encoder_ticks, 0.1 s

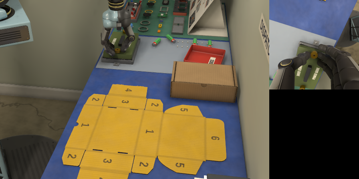R joints -31 42 -48 133 66 33 130, 513 -75 888, 0 0 -100, -94 33 0, 22, tips 0 -24 176, 30 21 178, 0 22 178, -30 22 178. Torso joints 552. Base. Camera 14 -1348 1610, 34 75 -57, 91 -41 0
1691,2530,1506,3566,2794,2428,3528,22,0,-24,176,30,21,178,0,22,178,-30,22,178,552,0,0,2048

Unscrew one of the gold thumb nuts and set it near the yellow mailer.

1731,2502,1556,3566,2751,2390,3309,6,0,-12,172,30,18,176,0,16,176,-30,18,176,552,0,0,2048
